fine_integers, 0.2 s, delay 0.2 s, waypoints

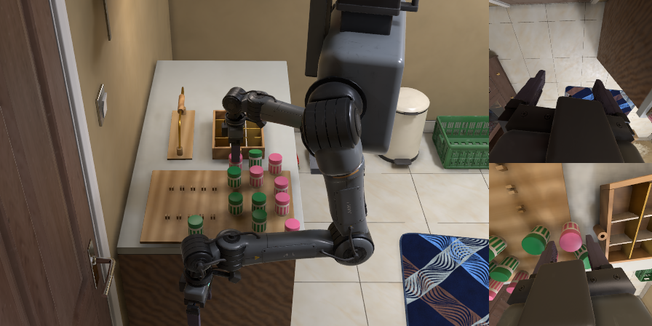R 378 -354 941, 0 1 -100, 23 -97 -1, 58. L 310 344 972, 0 0 -100, 0 -100 0, 94. Base. Camera -6 1328 2253, 16 -77 -62, -98 -21 1
37768,-35445,94106,-31144,-3624,-9,5786,31025,34417,97204,-31416,0,-2,9400,0,0,0

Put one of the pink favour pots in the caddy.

37714,-35429,92054,-31210,-3660,79,5786,31010,34428,97310,-31416,0,0,9400,-23,3,11
